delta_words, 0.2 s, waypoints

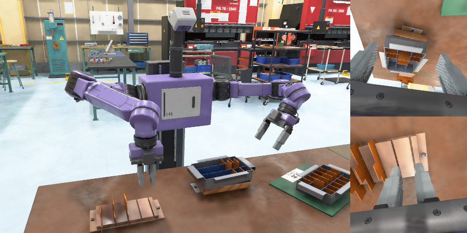R -80 453 720, 0 100 0, 96 0 29, 24. L 361 414 947, -50 84 -21, 37 -1 -93, 94. Base. Camera 560, 1 32 95, 100 -2 0

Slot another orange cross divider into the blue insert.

R left 19 down 2 near 10 L right 0
